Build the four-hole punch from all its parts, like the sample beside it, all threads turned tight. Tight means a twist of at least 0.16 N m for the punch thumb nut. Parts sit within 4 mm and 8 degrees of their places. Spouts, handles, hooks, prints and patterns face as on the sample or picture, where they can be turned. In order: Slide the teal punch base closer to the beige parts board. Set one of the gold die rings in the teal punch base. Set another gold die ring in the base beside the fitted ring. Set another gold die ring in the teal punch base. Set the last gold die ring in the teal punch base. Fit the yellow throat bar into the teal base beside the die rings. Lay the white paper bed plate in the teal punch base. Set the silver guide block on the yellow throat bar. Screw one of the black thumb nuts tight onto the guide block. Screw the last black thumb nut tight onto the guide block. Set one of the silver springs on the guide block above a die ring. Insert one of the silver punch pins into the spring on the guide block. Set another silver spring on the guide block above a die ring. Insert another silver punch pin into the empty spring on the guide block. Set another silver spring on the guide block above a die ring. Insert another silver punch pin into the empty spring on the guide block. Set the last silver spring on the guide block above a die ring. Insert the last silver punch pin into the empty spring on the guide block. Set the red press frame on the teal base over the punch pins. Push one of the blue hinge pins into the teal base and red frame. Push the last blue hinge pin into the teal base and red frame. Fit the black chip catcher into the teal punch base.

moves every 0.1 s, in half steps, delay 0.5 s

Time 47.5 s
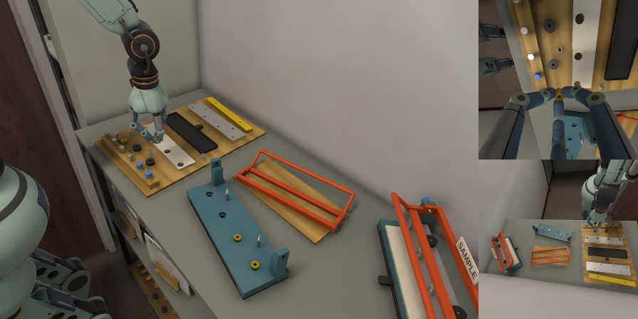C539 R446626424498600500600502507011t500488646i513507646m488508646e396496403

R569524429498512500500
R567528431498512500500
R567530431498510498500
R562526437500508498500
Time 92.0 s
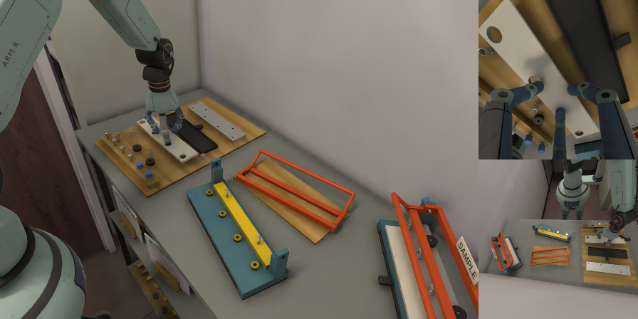C539 R446644455500600500593500462046t500466646i522512644m472520646e425518398

R497474454500466500500
R497474452500464498500
R497474450500462498500
R497472450498462500500
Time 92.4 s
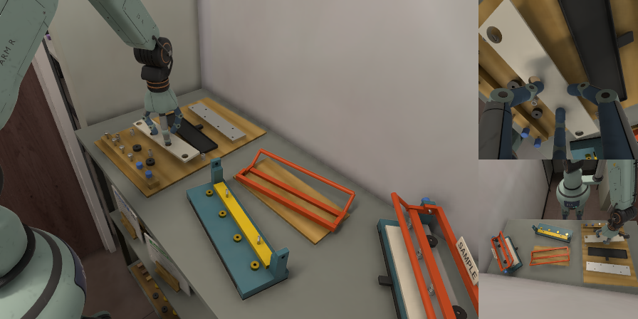C539 R446641451500600500596500472046t500466646i522512644m472520646e425515396

R497472448498462500500
R497472448498462500500
R497474450498464500500
R499474450500462500500
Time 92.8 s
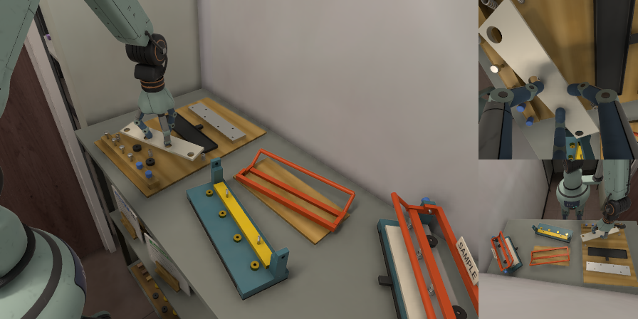C539 R445636441501600501600499498046t500466646i522512644m472520646e424508388

R499474450500462500500
R501476450498464498500
R505480449498462498500
R511486453498464500500
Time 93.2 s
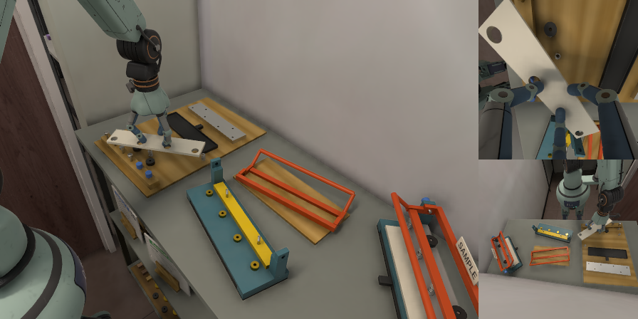C539 R444630430501600501596499527046t500466646i522512644m472520646e422501379

R517490450500464500500
R521496450500462498500
R525498449498462498500
R527498451498462498500
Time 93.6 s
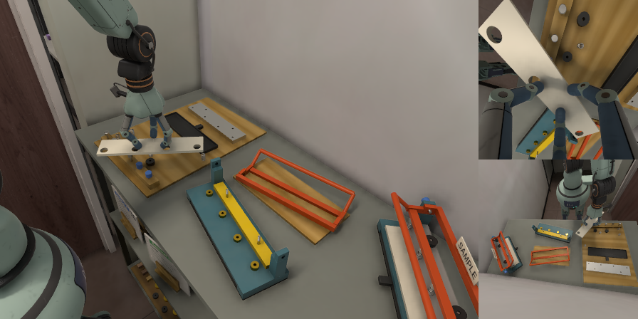C539 R445624418502600501584498554046t500466646i522512644m472520646e419495369

R527500449498462498500
R527500449498462500500
R525500449498462500500
R525500449498462498500
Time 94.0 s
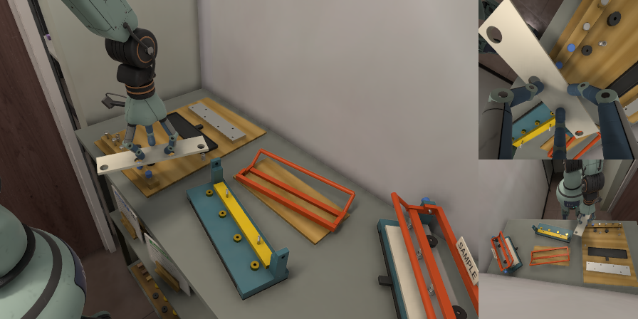C539 R448623407502600501566498575046t500466646i522512644m472520646e418491361

R527498451500464498500
R527498451500464498500
R525500449498462498500
R525500449498462498500
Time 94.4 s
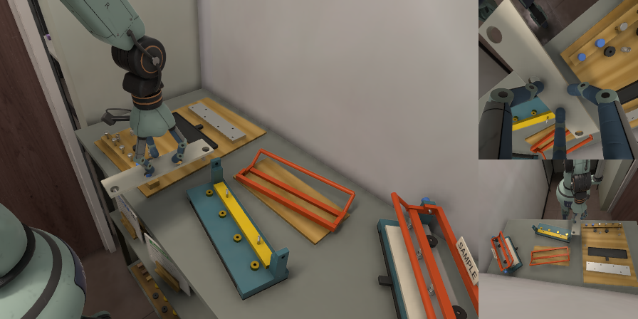C539 R455623396501600501541498591046t500466646i522512644m472520646e419490356

R527500449498462498500
R527500451498462498500
R525500451498462498500
R527500453498462498500
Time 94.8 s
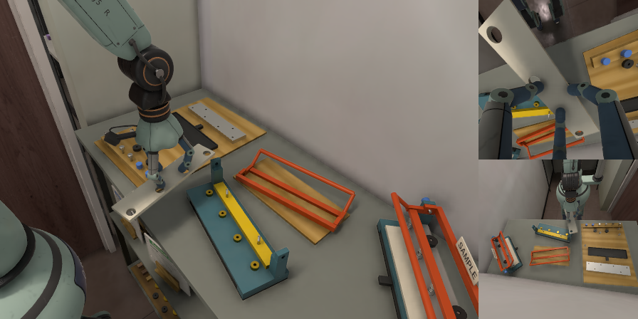C539 R460622385502600502514498599046t500466646i522512644m472520646e419489352

R530502459498462498500
R535508468498462498500
R539516484498462498500
R544520496498462498500
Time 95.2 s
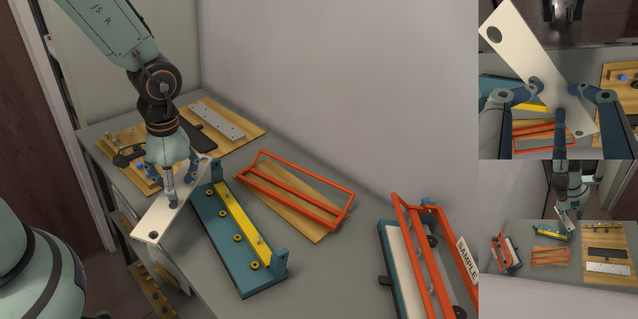C539 R466623374502600502485499599046t500466646i522512644m472520646e421489348

R547524503498462498500
R547526507500462498500
R545526510500464498500
R543524508500468498500
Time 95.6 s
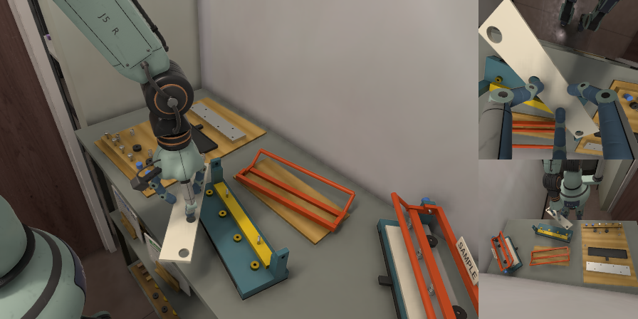C539 R473624366503600502458499591046t500466646i522512644m472520646e424489347

R537518506500474498500
R527512505500480498500
R514508503500488498500
R506504501500494498500
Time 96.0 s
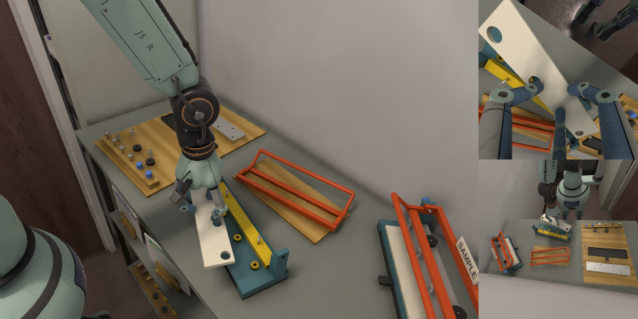C539 R483630367503600502433500574046t500466646i522512644m472520646e434494349

hold
hold
hold
hold
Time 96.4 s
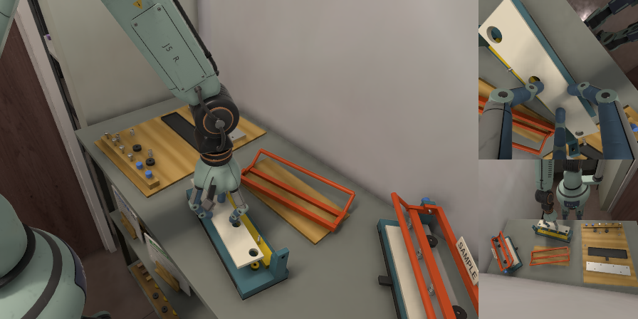C539 R490634368503600502421501561046t500466646i522512644m472520646e441498352

hold
R500506500
R500514500
R500528500
R500536502
R500534502
R500526500498500500500
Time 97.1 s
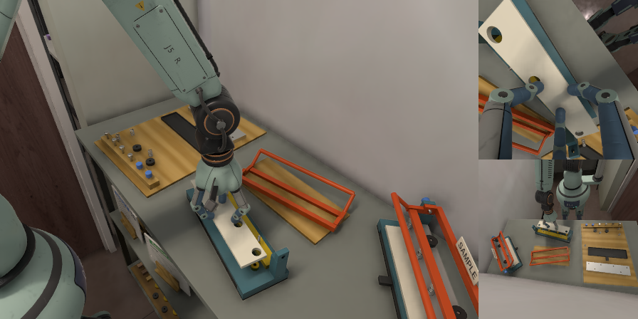C539 R491634368504600502420502559046t500466646i522512644m472520646e442498352

R500518498
R500512500
R500506500
R500504500
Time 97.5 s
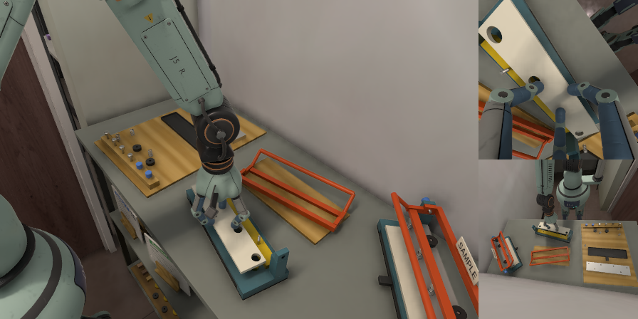C539 R491639368504600502420502559046t500466646i522512644m472520646e446501354

hold
hold
hold
R500502500
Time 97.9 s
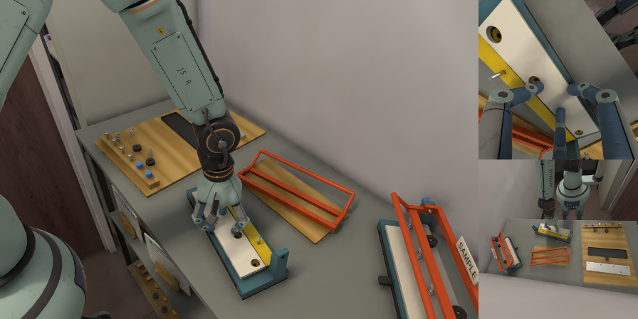C539 R491644368504600501420502559046t500466646i522512644m473521646e449504355

R500500500
hold
R502502500
R502502502
R500502502
R498502502
hold
R498502498
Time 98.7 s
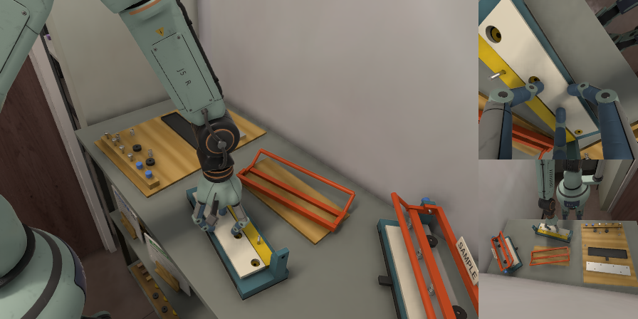C539 R491644368504600501420502559046t500466646i522512644m473521646e449504355

hold
hold
R500502496
R502502498
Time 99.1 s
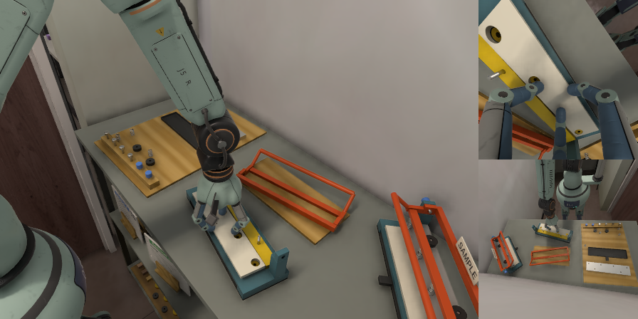C539 R491644369504600501420502559046t500466646i522512644m473521646e449504355

hold
R504502502
hold
R500502502
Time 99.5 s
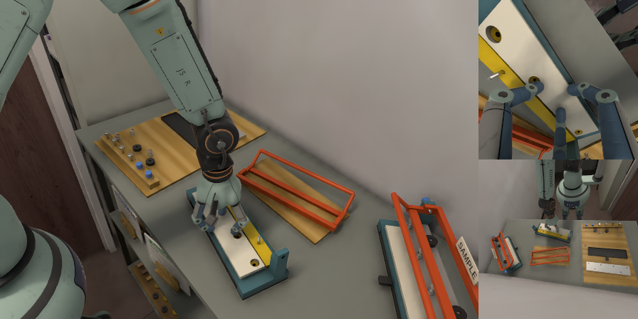C539 R491644368504600501420502559046t500466646i522512644m473521646e449504355

R498502500
R498502500
hold
hold
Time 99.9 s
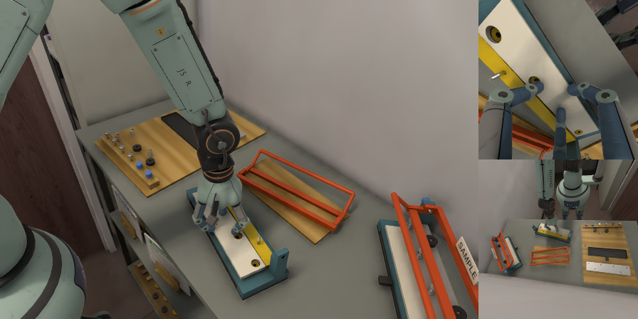C539 R491644368504600501420502559046t500466646i522512644m473521646e449504355

hold
hold
hold
hold
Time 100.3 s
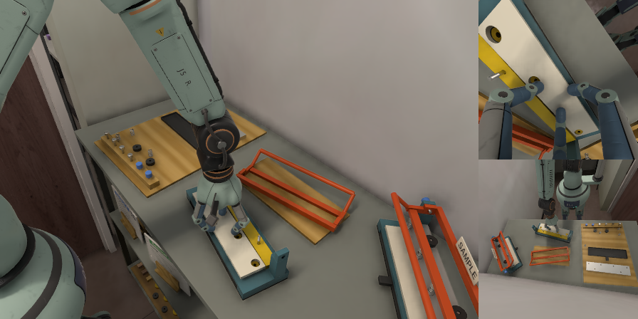C539 R491644368504600501420502559046t500466646i522512644m473521646e449504355

hold
hold
hold
hold
hold
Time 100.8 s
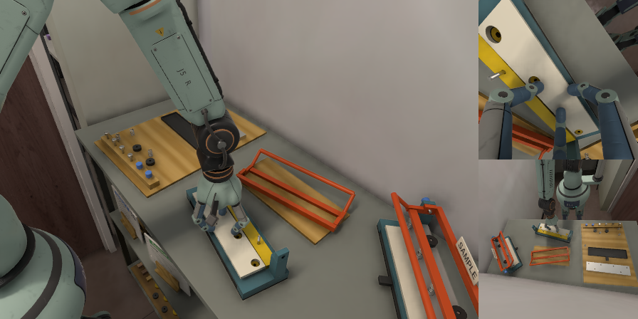C539 R491644368504600501420502559046t500466646i522512644m473521646e449504355

hold
R500500500
R500496500
R500488500
R500478500
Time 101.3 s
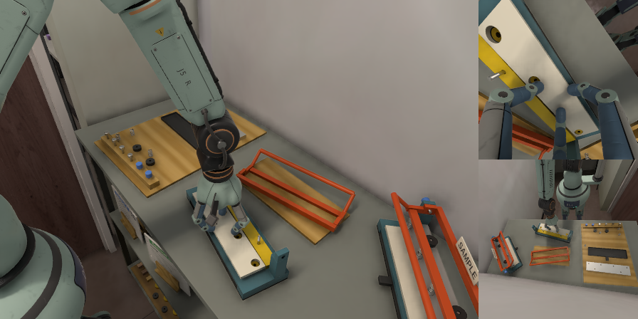C539 R491644368504600501420502559046t500466646i522512644m473521646e449504355

R500474500
R498476500
R500482500
R500490500
